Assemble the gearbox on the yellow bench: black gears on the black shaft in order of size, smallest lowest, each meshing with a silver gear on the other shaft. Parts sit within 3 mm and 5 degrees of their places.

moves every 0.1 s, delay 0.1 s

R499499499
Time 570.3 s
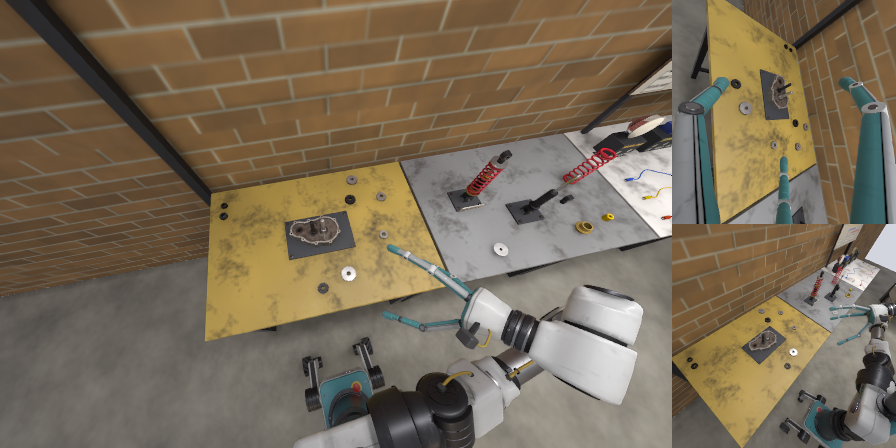C563 R539629285435554553537462585175t500404700i583548700m417548700e646654255

R499495497
R499487496501500500500e498498503
R499477495e499488499
R500468495e499479496
R499463496501500500500e501473493
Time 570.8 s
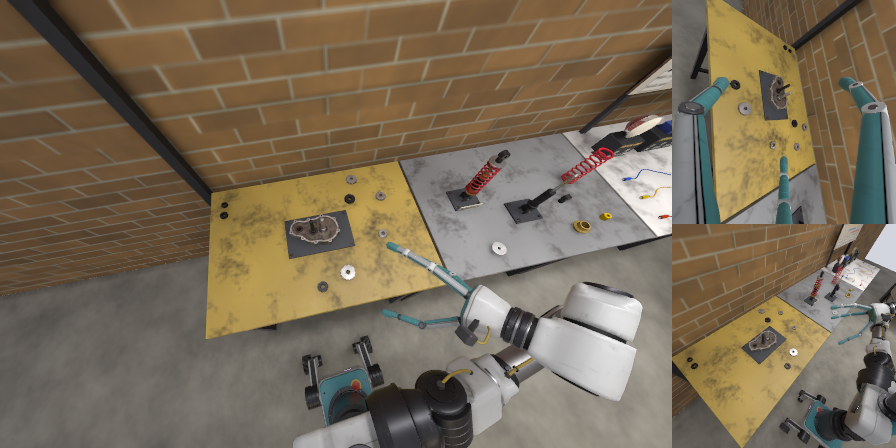C563 R538628287435554553537462584175t500404700i583548700m417548700e645653257

R499466498e500475494
R498469500e500477495
R498474501500500500500e499482497
R498478501e496486501
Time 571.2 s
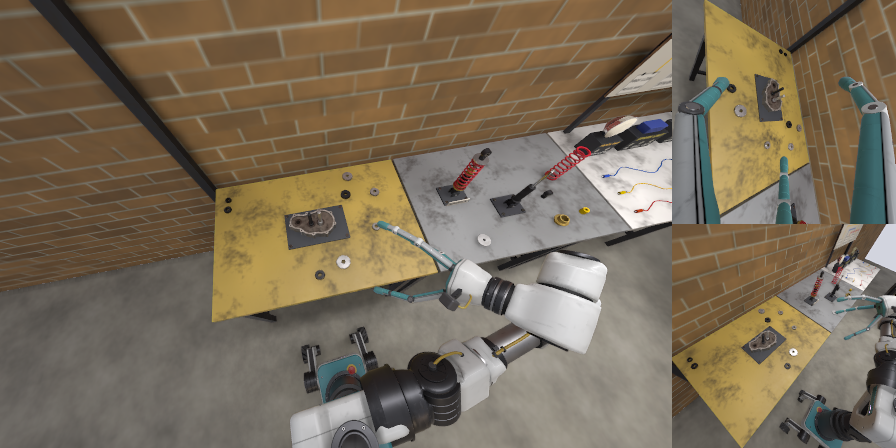C563 R535629300434553554537461584175t500404700i583548700m417548700e643654267

R497485502499500500500e493495508
R497492502
hold
hold
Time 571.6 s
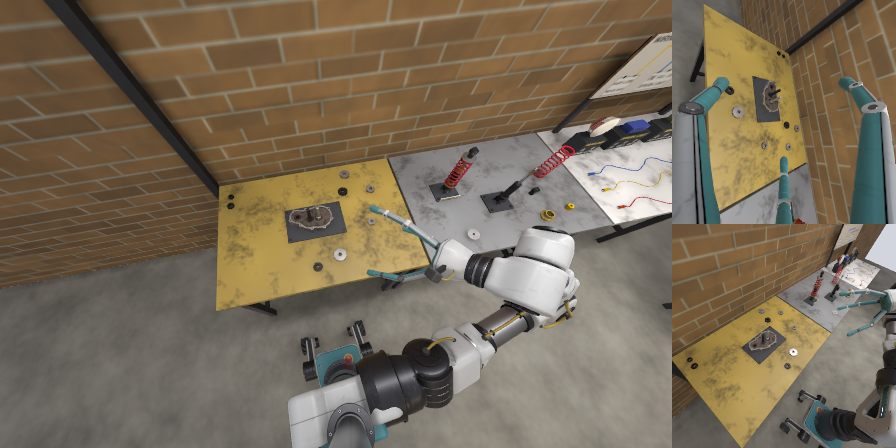C563 R532632311434554553537462585175t500404700i583548700m417548700e639657277

hold
hold
B501501501
B506505508
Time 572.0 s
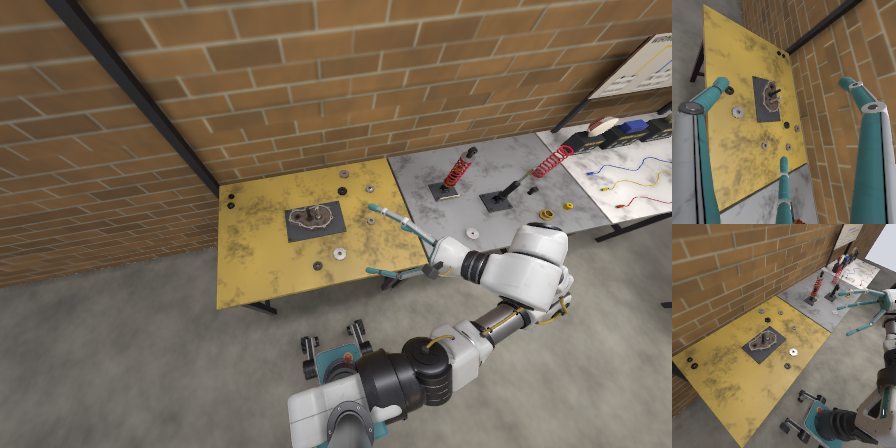C563 R531633312434554553537462585175t500404700i583548700m417548700e639658277

B514514519
B524524532
B532532543
B538538551
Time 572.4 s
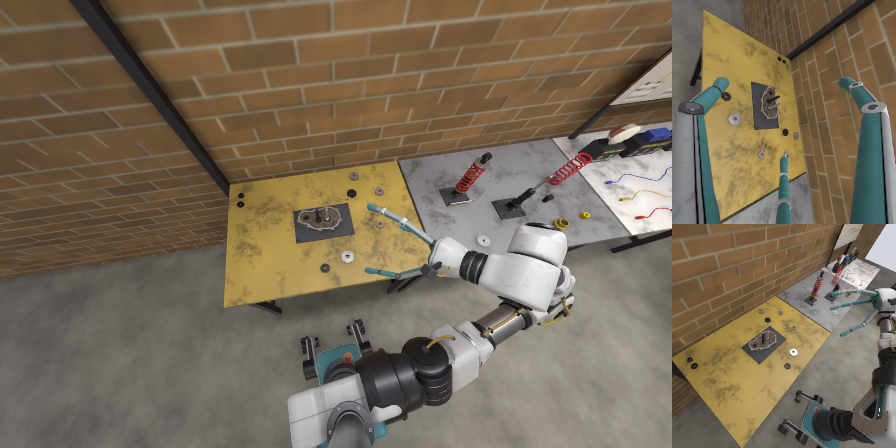C563 R529633312434553553538463585175t500404700i583548700m417548700e635657276

B541542557
R495495498 B543544560
R495495498 B543544560
B541541557
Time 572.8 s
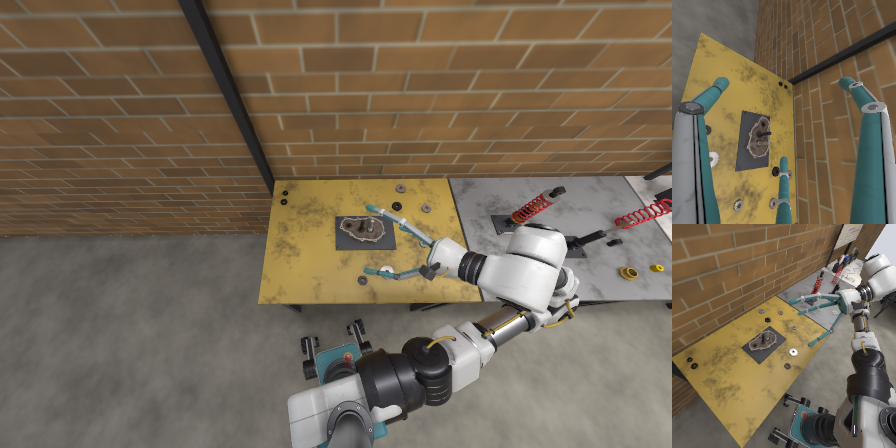C563 R530633311435554553538462585175t500404700i583548700m417548700e638655274

B537536551
R501497498 B531530543
B523522532
R503499498 B513513519
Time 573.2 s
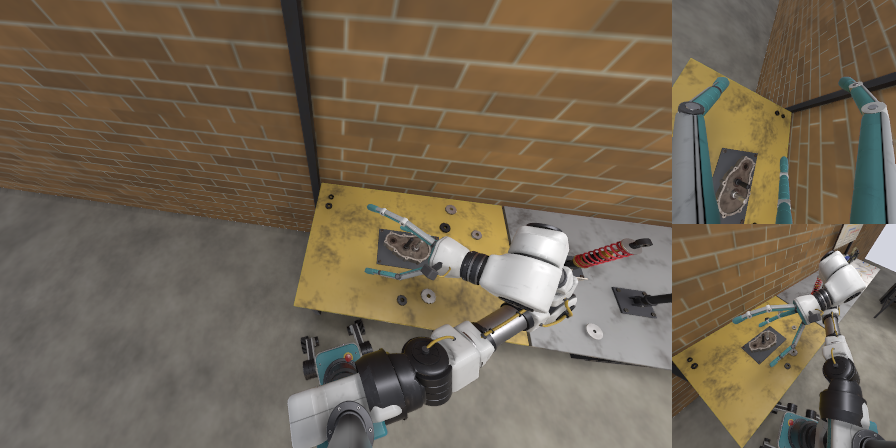C563 R531633311435554553537462585175t500404700i583548700m417548700e641656276

hold
R505500498
hold
hold
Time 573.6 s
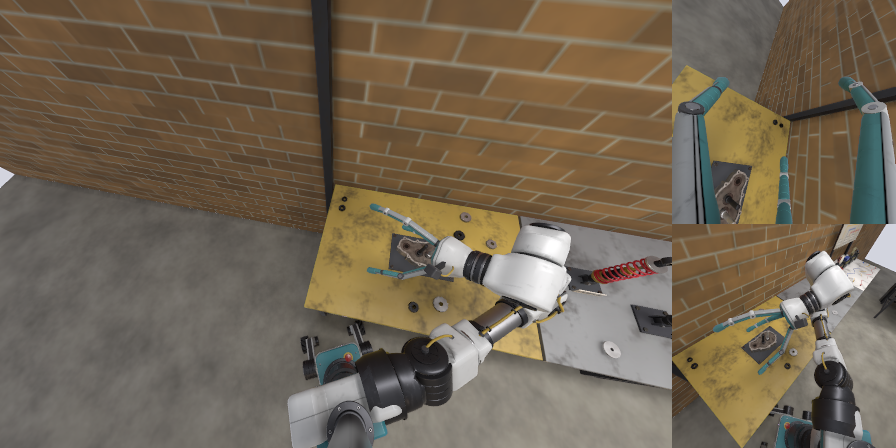C563 R533632312434554553537462585175t500404700i583548700m417548700e640660279

hold
hold
R496497497
hold
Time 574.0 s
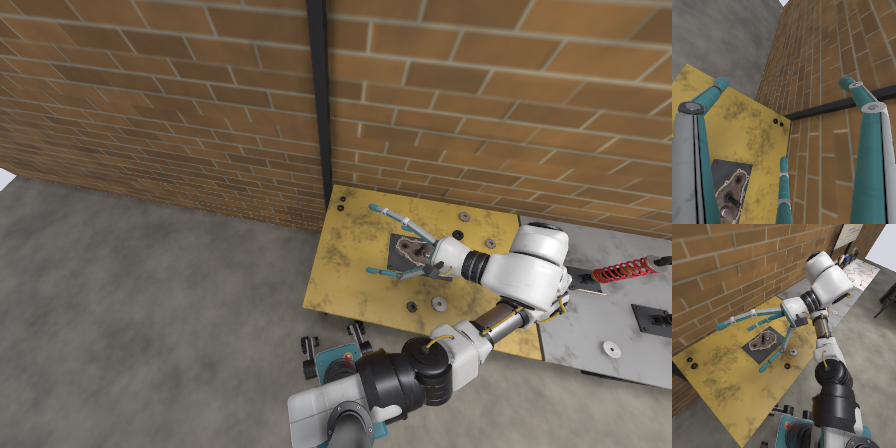C563 R532633312434554553537462585175t500404700i583548700m417548700e638658278

hold
hold
R499502504500501499500t500501500i499500500m501500500
R499508510499503498500t500507500i494497500m506497500
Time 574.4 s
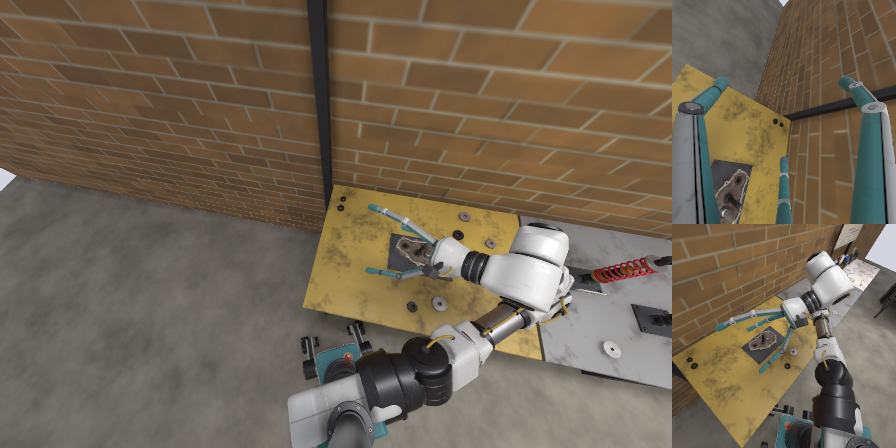C563 R531633312435554553538462585175t500404700i583548700m417548700e639658277

R500517521497505496500t500512500i490494500m510494500
R501524530496508495500t500511500i490494500m510494500
R503531539496510493500t500511500i491494500m509494500
R504536544495512492500t500511500i491494500m509494500
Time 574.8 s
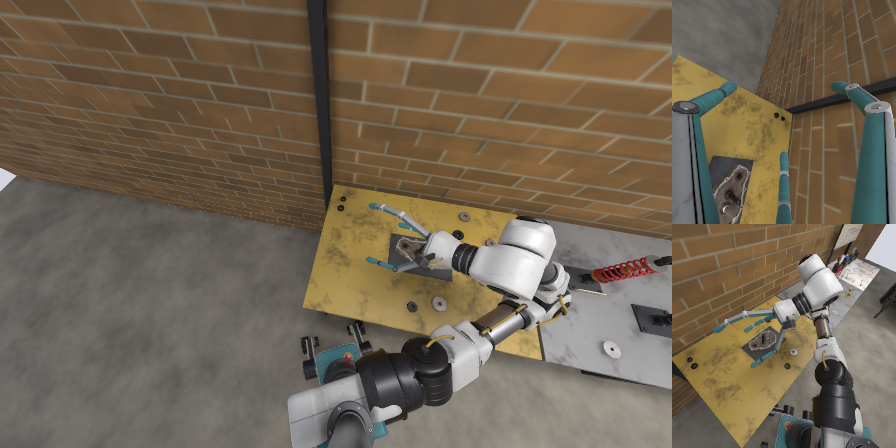C563 R532639319440558555541463584154t500417700i572542700m428542700e639658277

R505540547495512491500t500511500i491495500m509495500e503490493
R506541548494513490500t500511500i490495500m510495500e495498511
R506541549494514490500t500511500i490495500m510495500e486509528
R506541550494514490500t500511500i490495500m510495500e481517536
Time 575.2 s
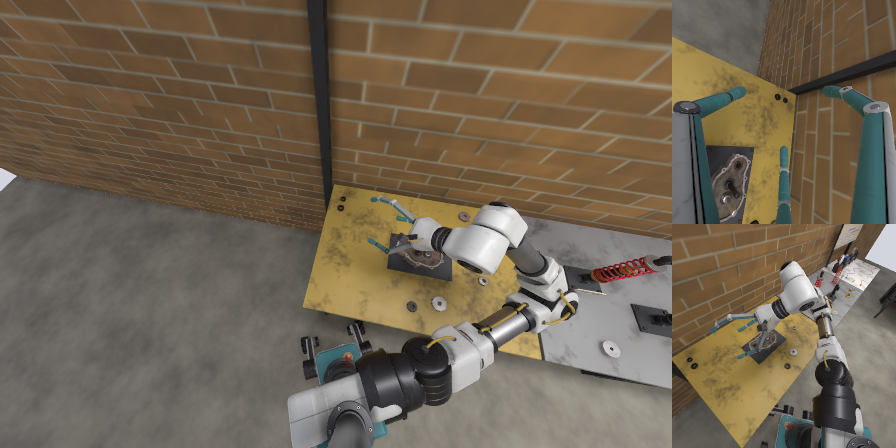C563 R536653335454567558548464580125t500432700i560535700m440535700e640655276

R507542549494514489500t500511500i490494500m510494500e480516533
R509541546494515489500t500511500i490494500m510494500
R510539542494514490500t500511500i490494500m510494500
R509535537495513491500t500512500i490494500m510494500
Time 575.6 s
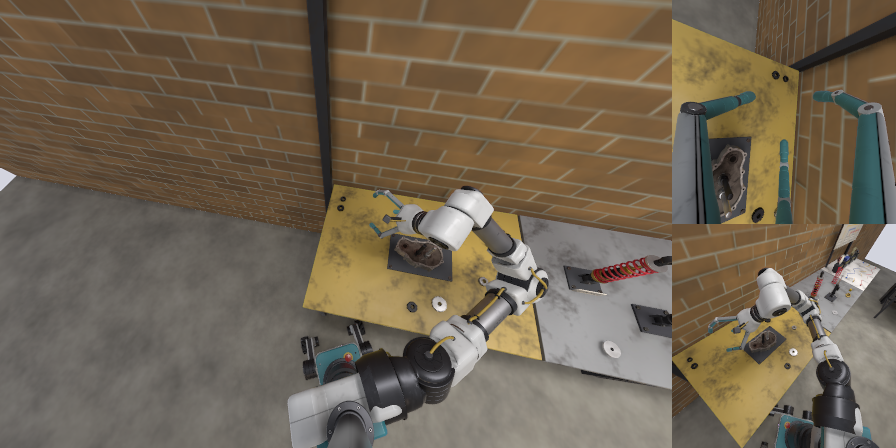C563 R540667351471576559556464574096t500446700i547527700m453527700e632661288

R507525527496510493500t500512500i490494500m510494500
R505516517498507495500t500512500i490494500m510494500
R502509509499504497500t500512500i490494500m510494500
R501504505t500512500i489494500m511494500
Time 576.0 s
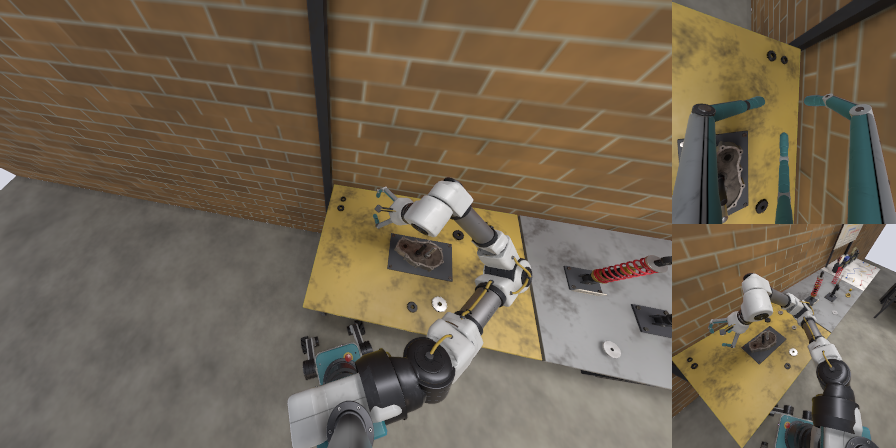C563 R543676359483580558561463570066t500462700i534520700m466520700e627665294

R500501502500501499500t500506500i490494500m510494500
Rt500506500i495497500m505497500
Rt500503499i498499499m502499499
Rt500510498i491495497m509495497
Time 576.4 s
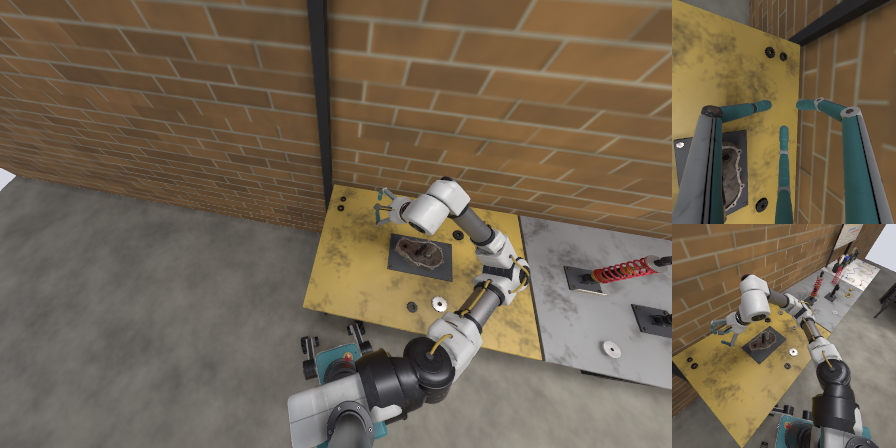C563 R544677361484580558562463569043t500472700i524514700m476514700e626665295

Rt500501500i498499500m502499500
hold
hold
hold
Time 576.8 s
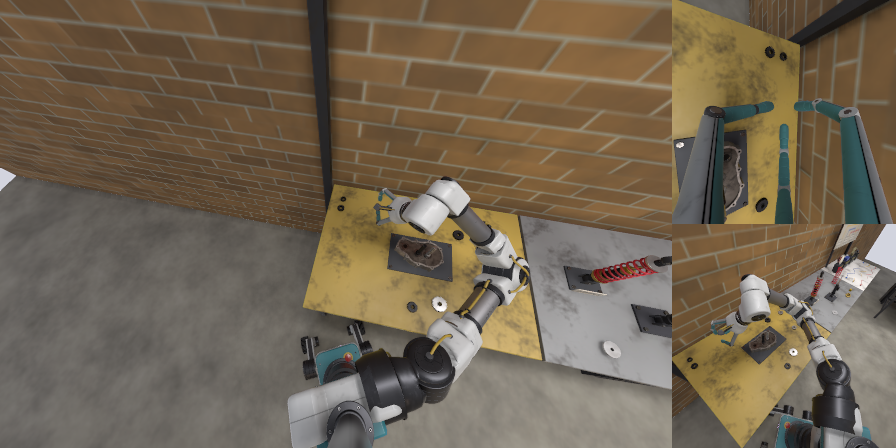C563 R544677361484580558562463569038t500474700i522513700m478513700e626665295

hold
R498498498
R497497497
hold
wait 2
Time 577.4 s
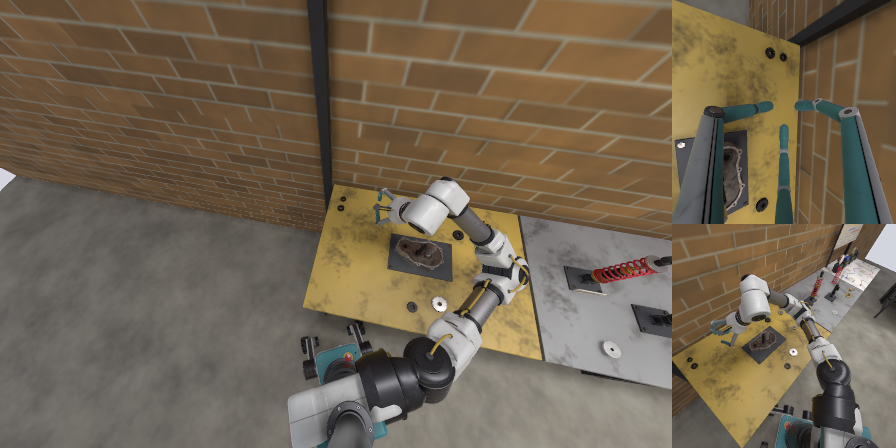C563 R543677360484580558562463569038t500474700i522513700m478513700e626665296

R495502503498501499500
R490506510496503499500
R482513520492505499500
R474520529488507499500e468502533
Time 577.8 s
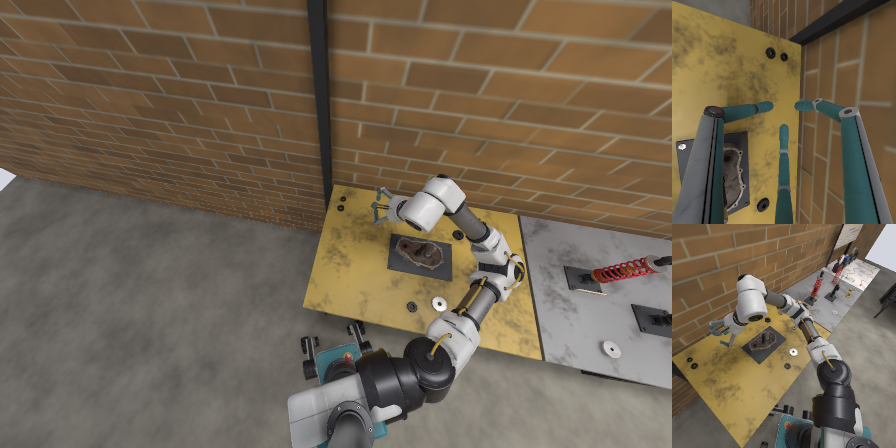C563 R542678362486582556563464569038t500474700i522513700m478513700e624666298

R467526537485508499500e462493537
R464529543483509498500e458485538
R462532546482510498500e452487538
R461533547482510498500e448487537
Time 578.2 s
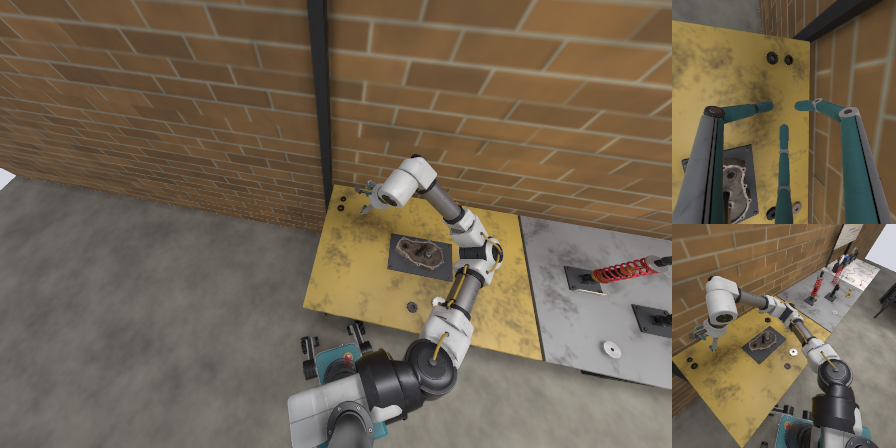C563 R532687373491591542568475569038t500474700i522513700m478513700e612665310

R461534548482511498500e442491535
R461533548483511498500
R461534548483511498500
R463535546483510499500
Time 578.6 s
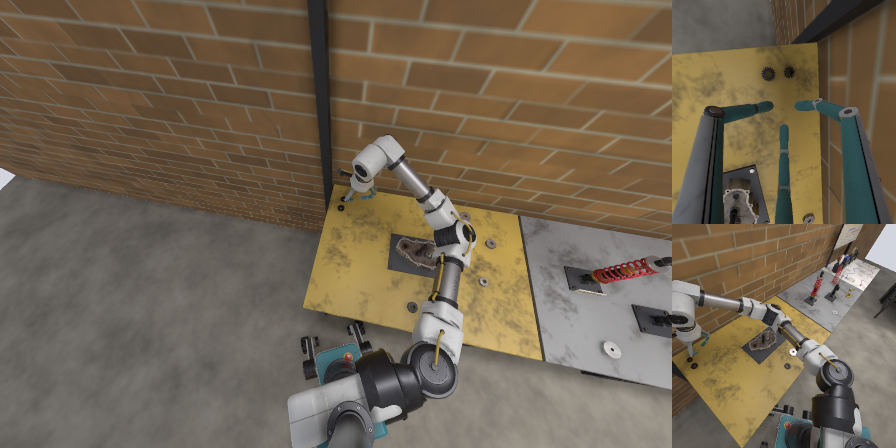C563 R521699387497597522576488564038t500474700i522513700m478513700e593661322

R468537540484509499500
R475537532486508499500
R483530520490506499500
R491521510
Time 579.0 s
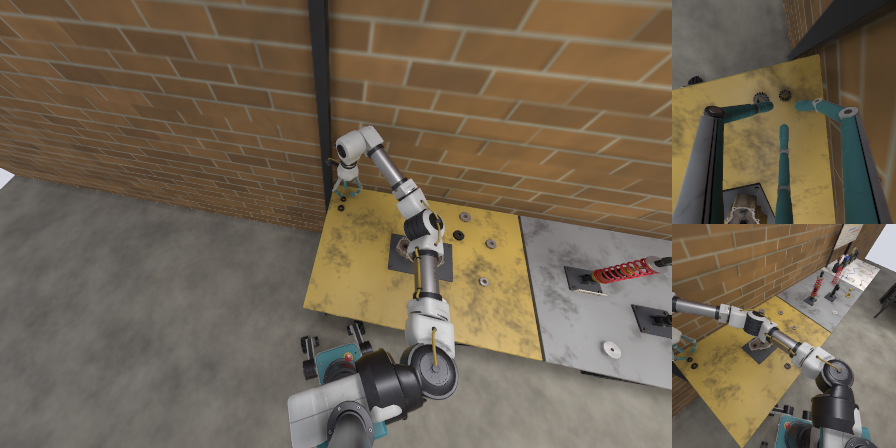C563 R511711399500600504582498557038t500474700i522513700m478513700e570660329

R496513503498502500500
R499507500
hold
hold
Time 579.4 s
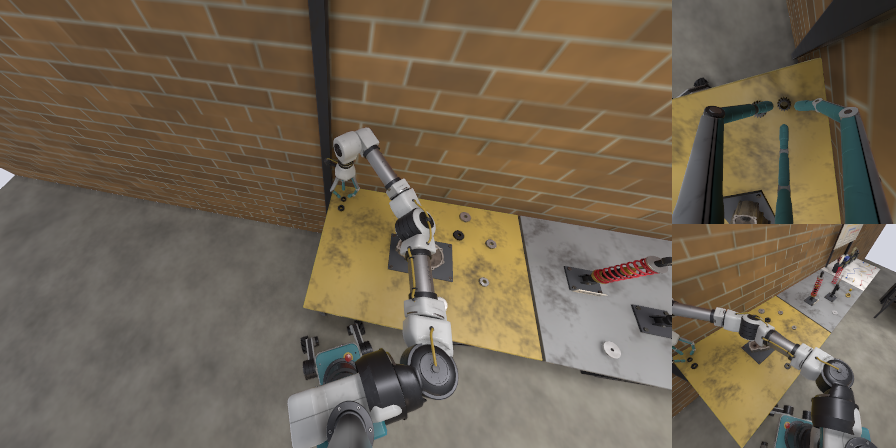C563 R510716401500600500583500555038t500474700i522513700m478513700e564660330

R499499498500500500500
hold
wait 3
R500505499
R500513499
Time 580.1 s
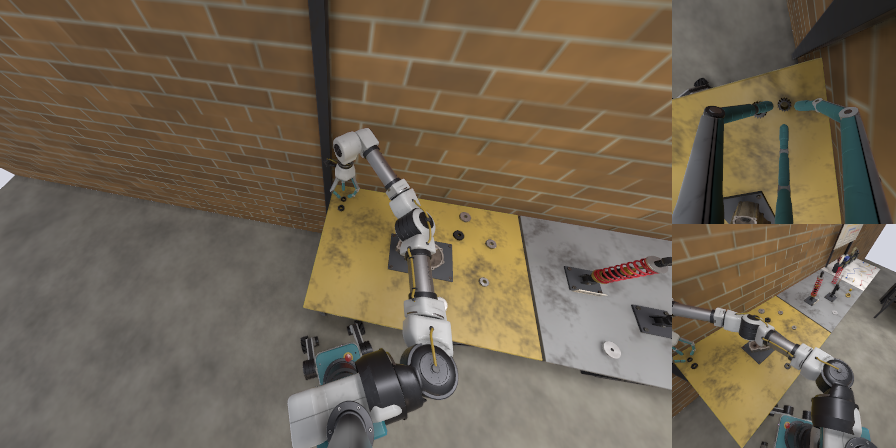C563 R510716400500600500583500555038t500474700i522513700m478513700e563661330

R500521499
R500524499t500503500i498498500m502498500
R500523498t500505500i496497500m504497500
R500519498t500505500i496497500m504497500
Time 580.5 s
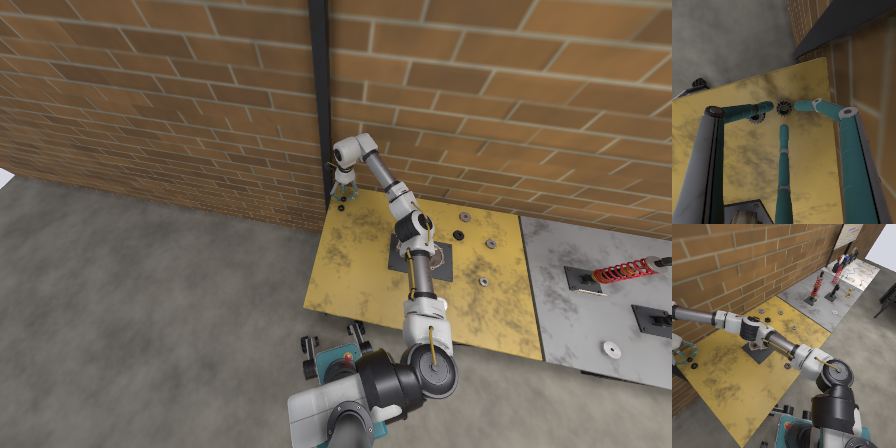C563 R510723401500600500583500555036t500476700i521512700m479512700e564663330

R499512498t500505500i495498500m505498500
Rt500505500i495498500m505498500
Rt500505500i495498500m505498500
Rt500505500i496497500m504497500
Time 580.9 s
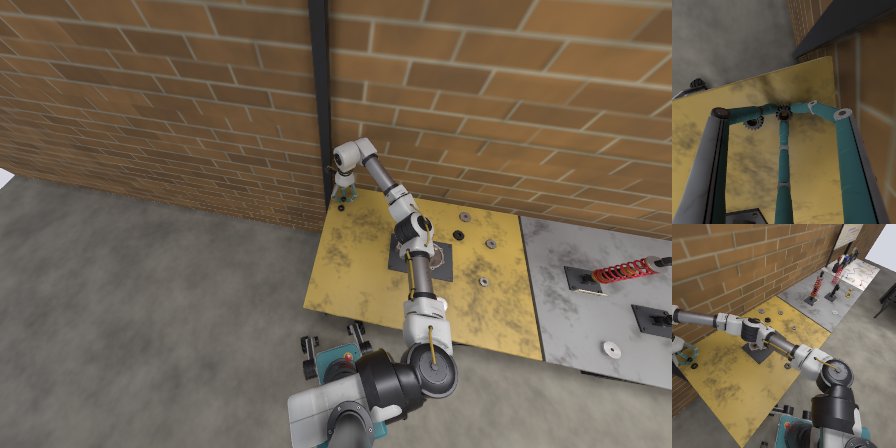C563 R510727400500600500583500555022t500483700i515509700m485509700e564666329

Rt500502499i497498499m503498499
Rt500506498i492495497m508495497
Rt500510496i487492494m513492494
R500498499t500511496i486492494m514492494
R500491499
R501482498i487493495
R506469493500503500500
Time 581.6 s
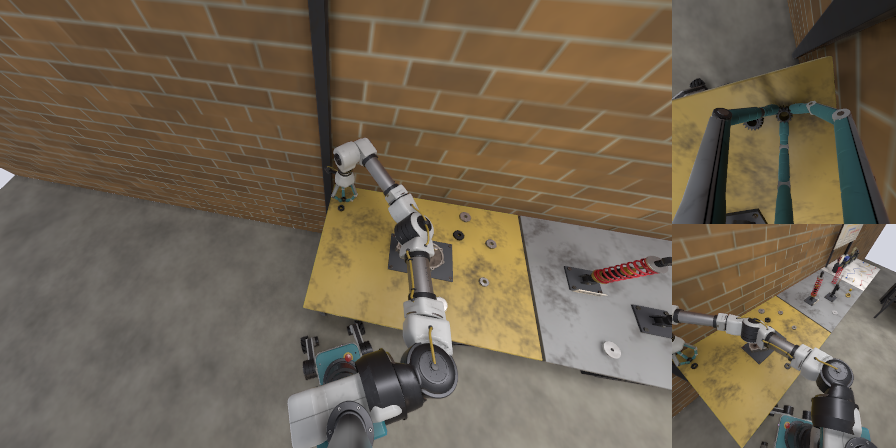C563 R510727400500600500583500555018t500485699i513508699m486508699e564666329

R513461485500505500500
R525461474500508500500
R536466464500509500500e551493490
R545473457500510500500e563490484
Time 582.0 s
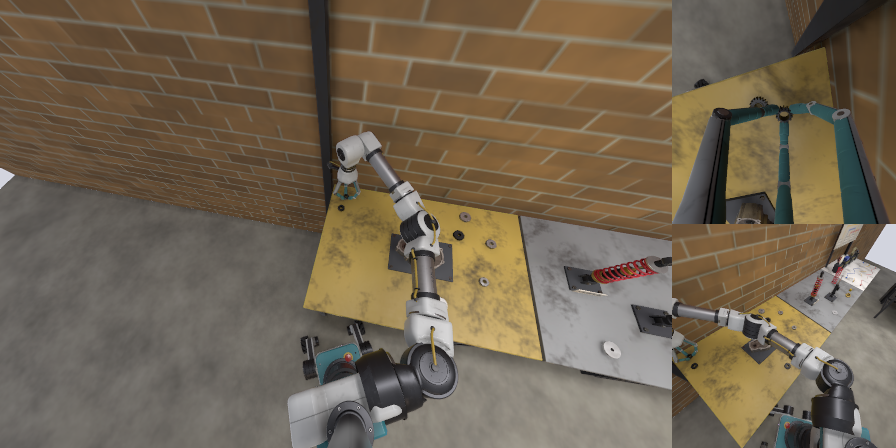C563 R514717397500600500586500552018t500485699i513508699m486508699e570662329

R549478453500511500500e568485479
R550481451499511500500e567485475
R550483450498511500500e562489472
R550483450498511500500e558492469
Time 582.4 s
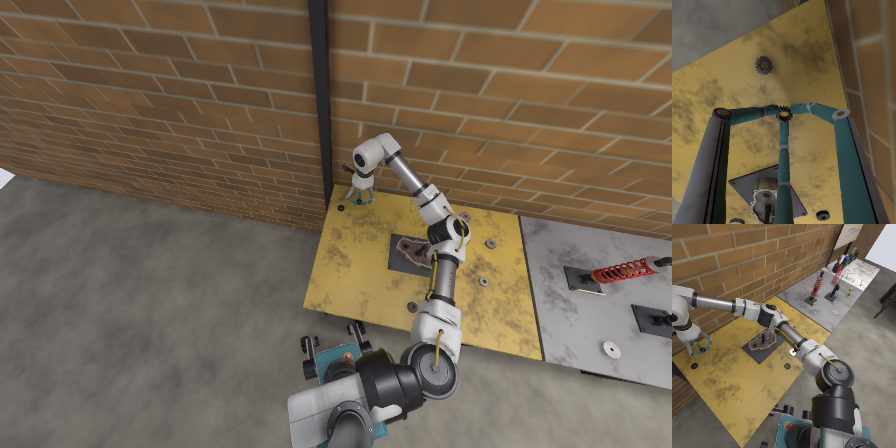C563 R528709384500600502591499541018t500485699i513508699m486508699e591659323

R550483450498512500500e557488465
R550483450499512500500e555488462
R550483450499511500500
R550483451499511500500
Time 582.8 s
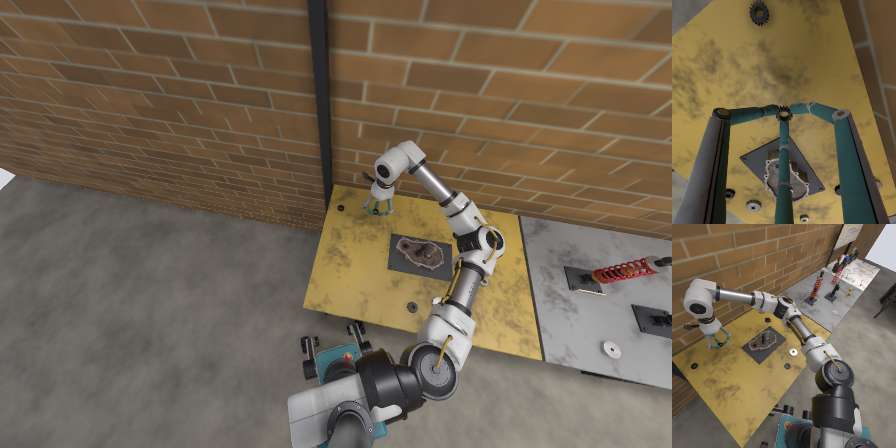C563 R544704369500600501596500529018t500485699i513508699m486508699e610655312

R550482451499511500500t500509497i486494495
R550482451499511500500
R550482451499511499500
R550483451499511499500
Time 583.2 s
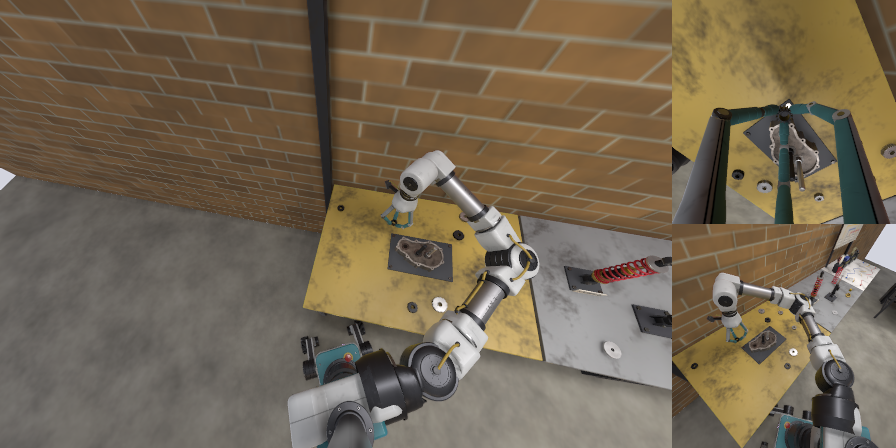C563 R561699353499600501598500517018t500485699i513509699m486508699e625653298

R549485452499511500500
R546488455499511500500
R541492459499509500500
R530497470
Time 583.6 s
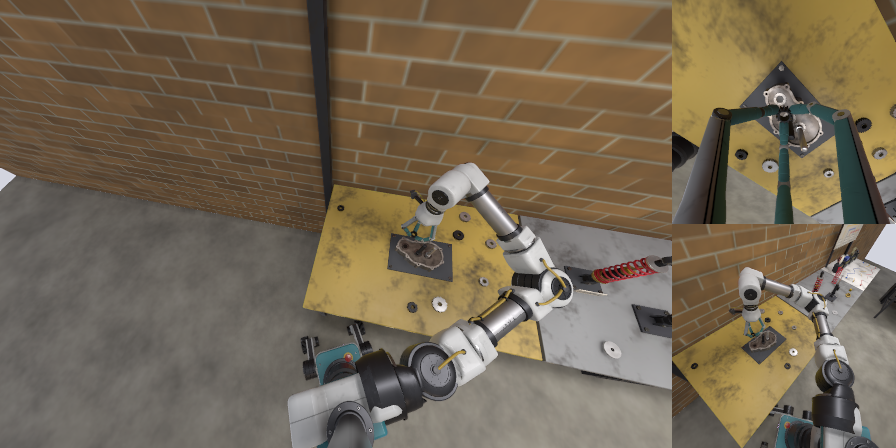C563 R576694339500600501600500505019t500485699i513509699m486508699e637651280

R519501480499504500500
R509502489
R504502494
hold
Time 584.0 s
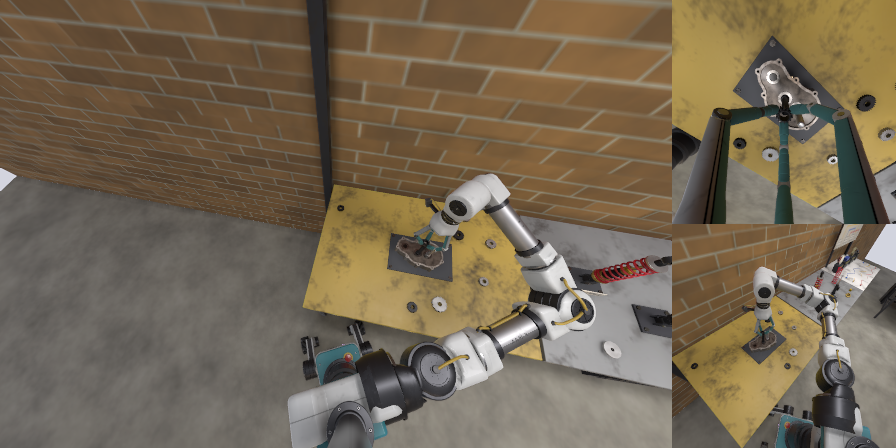C563 R584694331500600500600500500019t500485699i513509699m486508699e642650269

R500500498500500499500i487492495m515492494
hold
hold
hold
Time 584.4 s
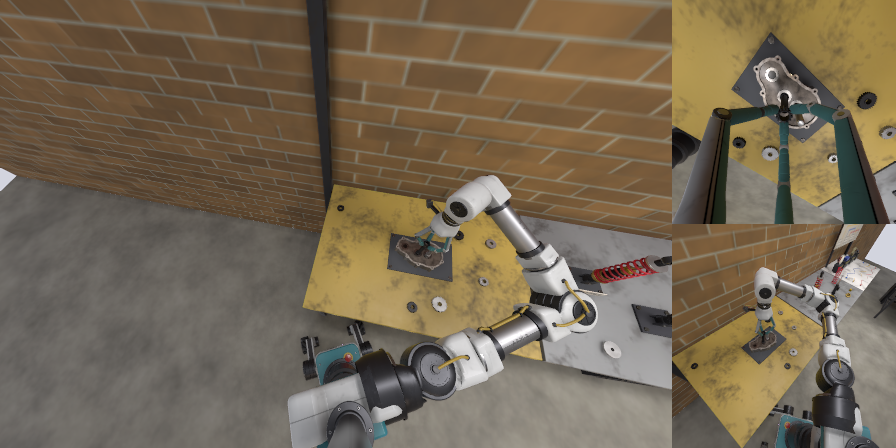C563 R585695330500600500600500499018t500485699i513508699m486508699e642650269

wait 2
R500501499
R500504498
R500507498
R499510498
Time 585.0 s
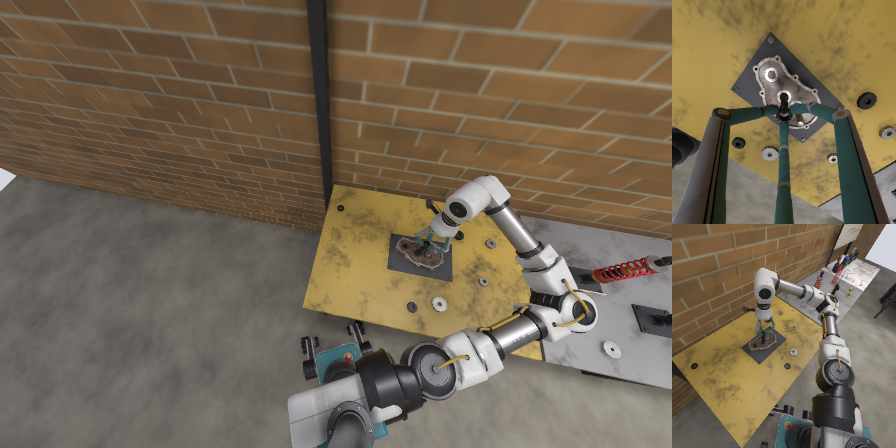C563 R585695330500600500600500499018t500485699i513508699m486508699e642650268

R499515499
R499520499
R500526499
R499531498
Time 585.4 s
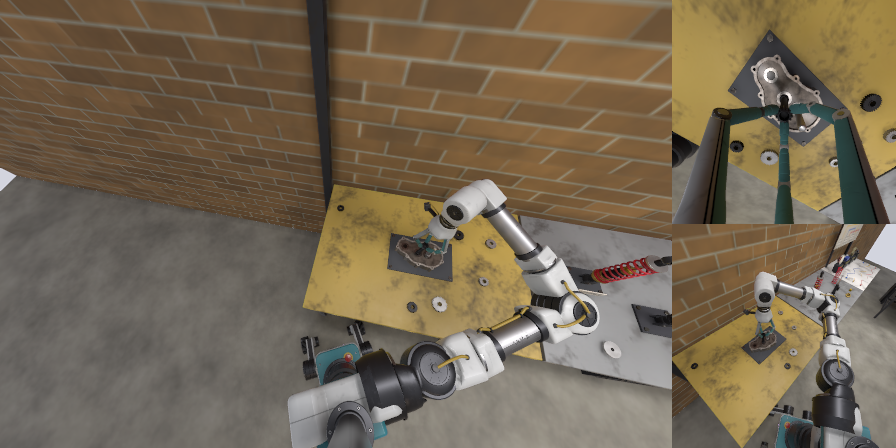C563 R585700330500600500600500499018t500485699i513508699m486508699e643650267

R499532499
R499531499
R499525499
R499518498t500507498i489495496m511494496
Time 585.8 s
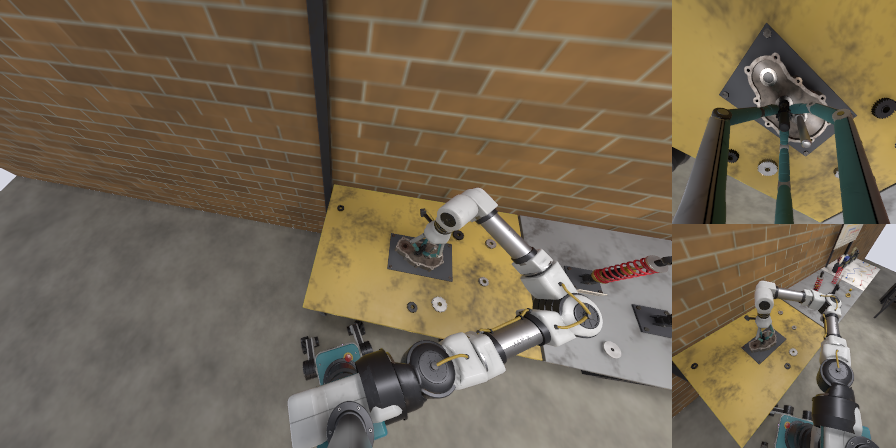C563 R585711330500600500600500499018t500485699i513508699m486508699e643650265

R499510498t500502500i496498499m504498499
R500505499t500499500i501500500m499500500
R500502499t500499500i501500500m499501500
Rt500498500i501501500m498501500
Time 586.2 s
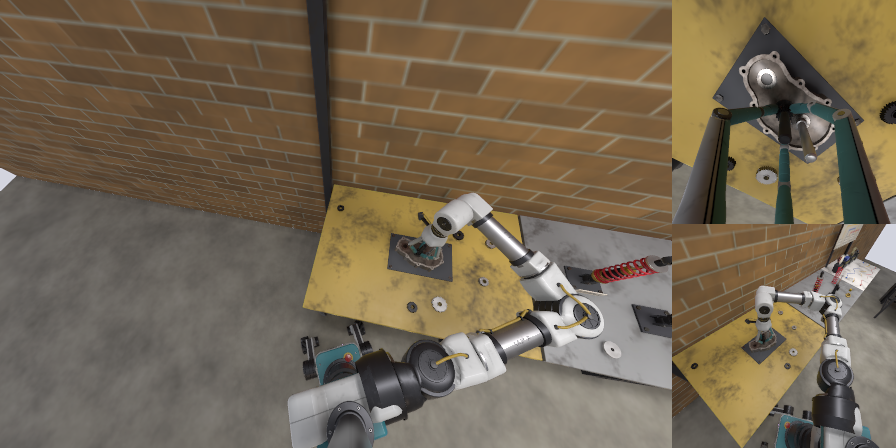C563 R585716330500600500600500499021t500484699i515508699m486509699e644650264

Rt500498500i502501500m498501500
R499499499t500496500i503502500m497502500
Ri503502500
Rm498501500
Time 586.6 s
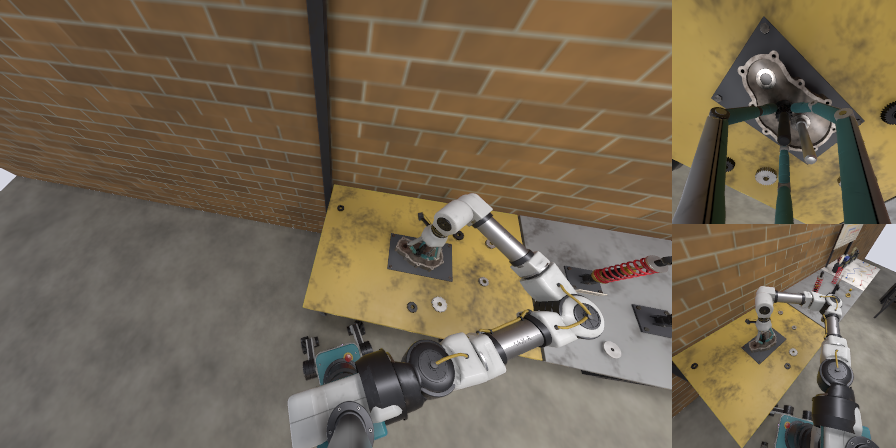C563 R585716330500600500600500499026t500481699i517510699m483510699e644650264

Rt500499500i501501500
Rt500499500m499500500
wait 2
R499491499t500494500i505503500m495503500
R499482499t500488500i510506500m490505500
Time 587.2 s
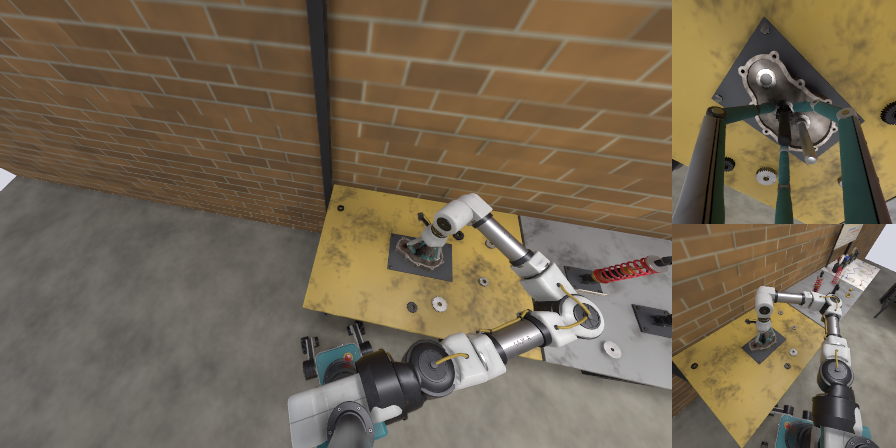C563 R585716330500600500600500499032t500478699i519511700m481511699e644650264

R499468499t500484500i514508500m486508500
R500456497t500487500i512507500m488507500
R502447490500497500500
R505446479500494500500
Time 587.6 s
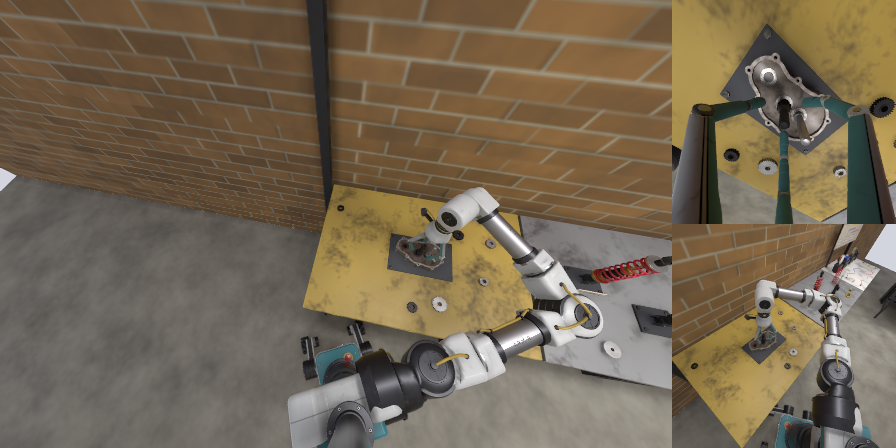C563 R585706330500600500600500499066t500460699i534520700m466520699e643650265

R509461462500491500500
R514481448500488500500e512494450
R517500439500487500500
R518513436500486500500
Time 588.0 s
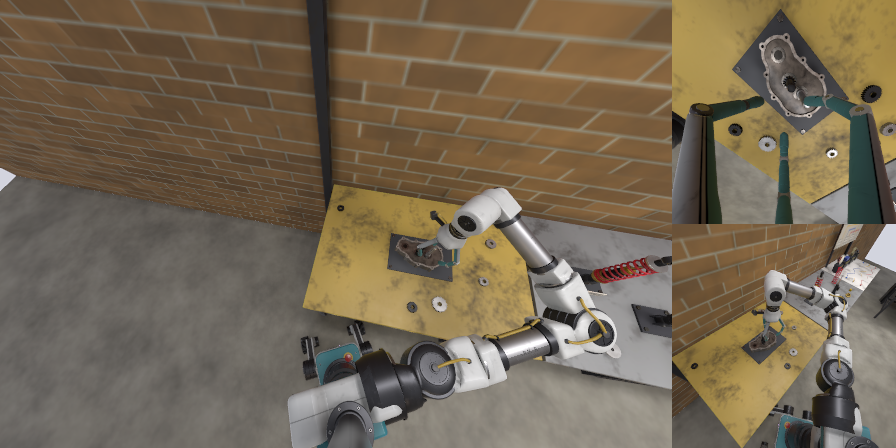C563 R589695319500600501600500509069t500459699i535521700m465521699e645648258

R517522436499486500500
R516527437499486500500e500497415
R516530439499487500500e495500413
R516532441500487500500e488504414
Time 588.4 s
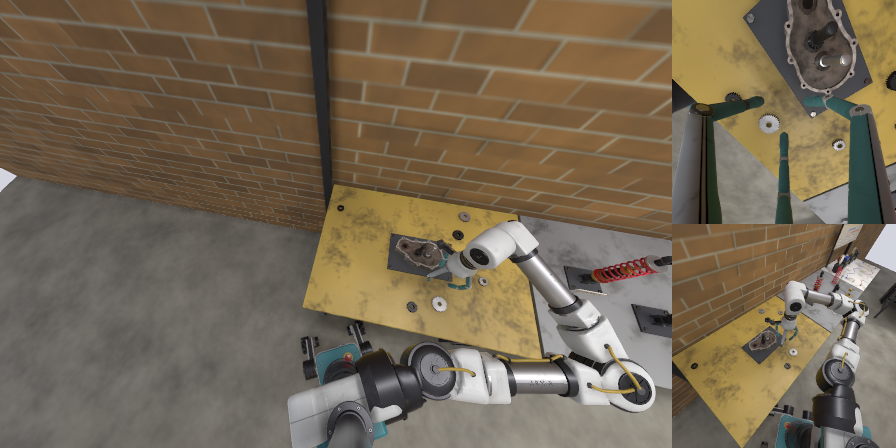C563 R595702299500600500597499525069t500459699i535521700m465521699e648646233

R513534449500488501500
R510535459499489500500
R506530473499492500500
R503522485499495500500
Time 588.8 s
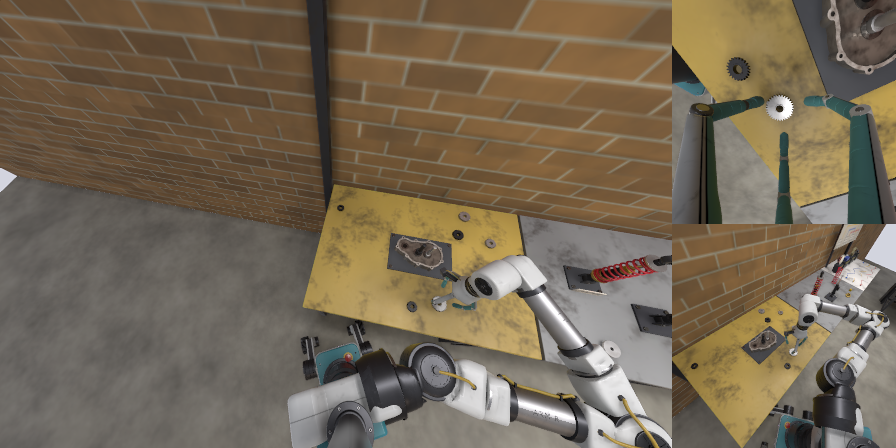C563 R599713284500600500593500537069t500459699i535521700m465521699e644647209

R501513493500497500500
R500507497
hold
hold
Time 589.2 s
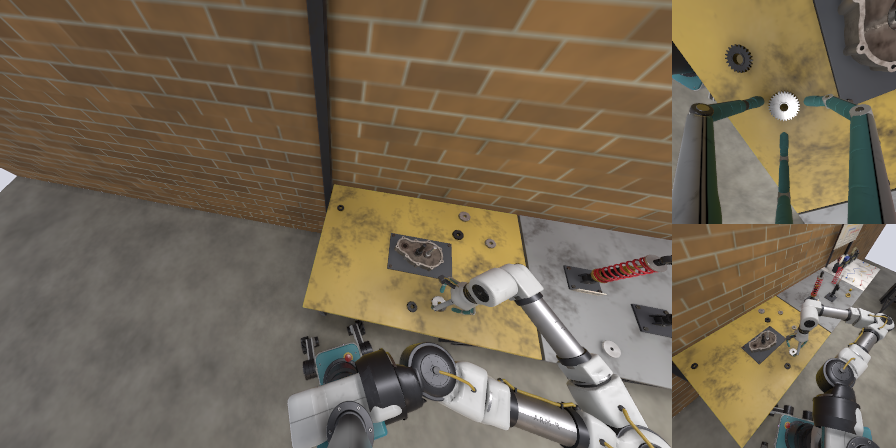C563 R600718282500600500591500541069t500459699i535521700m465521699e642647203

hold
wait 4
R499504499
R499510499
R500516499e500504498
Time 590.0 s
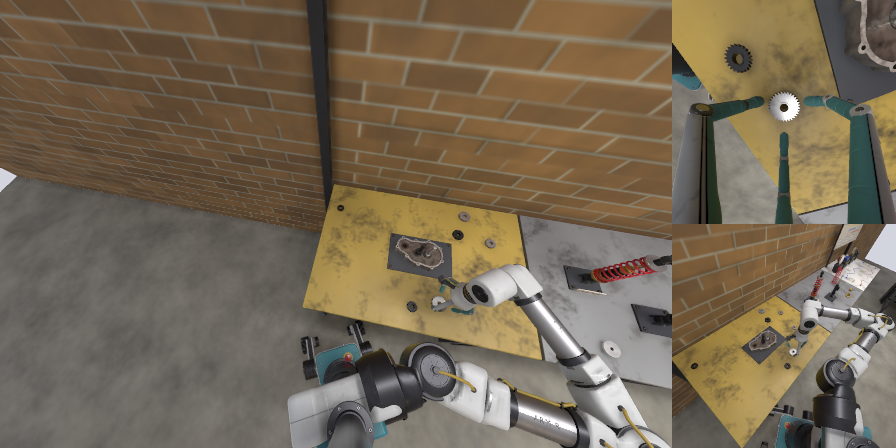C563 R600719282500600500591500541069t500459699i535521700m465521699e642647203

R500519499t500502500i498498500m502498500e500505499
R500518499t500505500i496497500m504497500
R499515499i496497500
R499510499t500505500i495498500m504498500
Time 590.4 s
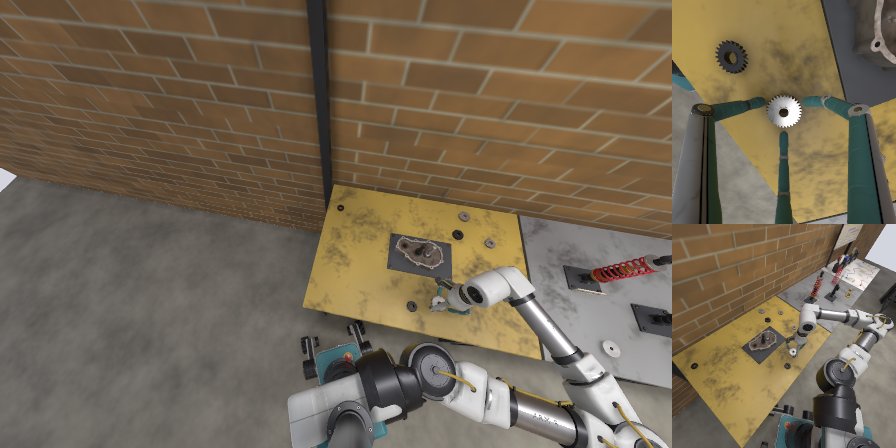C563 R600725282500600500591500541063t500462699i533519700m467519699e642648204

Rt500505500i495498500m504498500
Ri495498500m504498500
Rt500505500i496497500m504498500
Rt500505500i496497500m504498500
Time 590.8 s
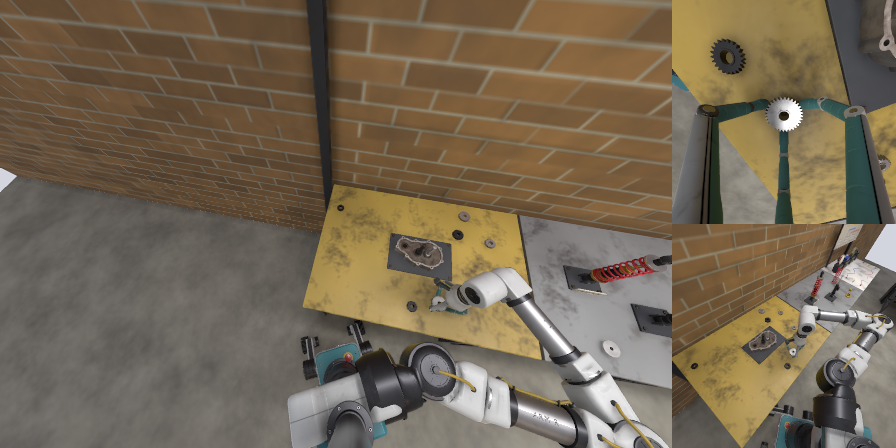C563 R600728282500600500591500541053t500468699i528517700m471516700e643648204

Rt500501500i498498500m502499500
Rt500505499i492495498m508495498
Rt500509497i486492496m513492496
Rt500511497i485491495m515491496
R499497499
R499492499i486492496
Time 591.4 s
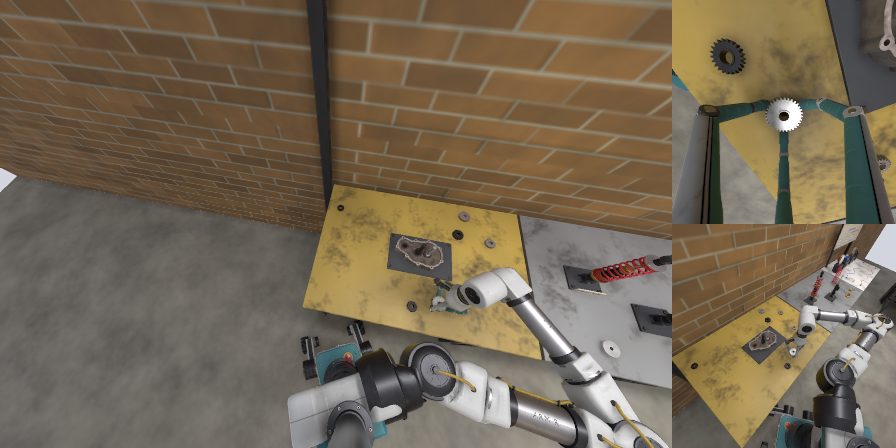C563 R600728282500600500591500541049t500469699i526515699m473516699e643648204

R499484500
R499471504500497500500
R498461510500493500500e504500513
R497454522500489500500e509501530
